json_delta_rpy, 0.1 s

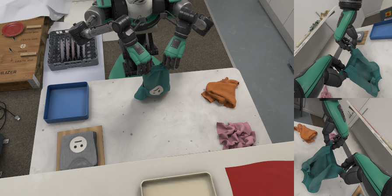R 641 -75 312, 2 0 -100, 81 59 2, 0, tips 16 44 122, 21 59 126, 4 60 126, -12 52 122, -28 55 109. L 635 43 314, 1 0 -100, -75 66 -1, 0, tips 17 -45 121, 22 -60 125, 4 -59 124, -13 -55 122, -28 -56 109. Base. Camera 1276 -202 1093, -52 12 -85, 20 98 2

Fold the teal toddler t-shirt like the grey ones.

{"right": {"position": {"x": 0.2, "y": -0.2, "z": 9.6}}, "left": {"position": {"x": 0.1, "y": -0.1, "z": 9.8}}}
